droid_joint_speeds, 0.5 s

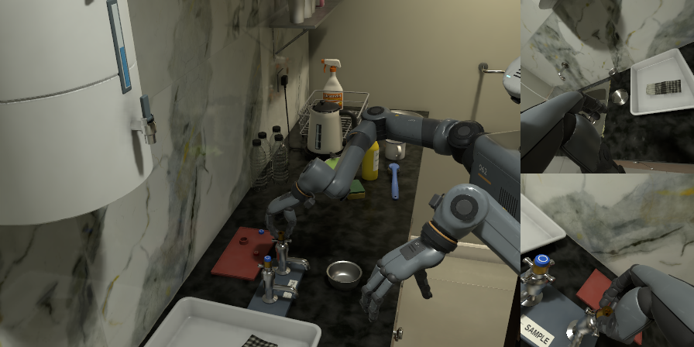R joints 63 72 -69 113 47 -77 90, 624 -249 1014, 0 1 -100, 89 -46 0, 13, tips 17 32 123, 25 60 124, 6 62 124, -14 43 56. L joints 32 75 1 126 71 -96 43, 523 307 1208, 0 0 -100, -100 0 0, 96, tips 17 13 122, 29 -106 123, 6 -107 125, -18 -107 121. Torso joints 687. Base. Camera 890 1052 1895, -14 -88 -46, -98 19 -5

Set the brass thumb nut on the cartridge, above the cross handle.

[0.06, -0.29, 0.01, -0.22, 0.05, -0.56, 0.63, 0.83, -0.005, -0.033, 0.010, 0.002, 0.022, 0.006, 0.000, 0.019, 0.006, 0.000, 0.000, 0.000, -0.03, -0.01, 0.01, 0.01, -0.02, 0.02, 0.00, 0.00, 0.000, 0.000, 0.000, 0.000, 0.000, 0.000, 0.000, 0.000, 0.000, 0.000, 0.000, 0.000, 0.009, 0.000, 0.000, 0.000]
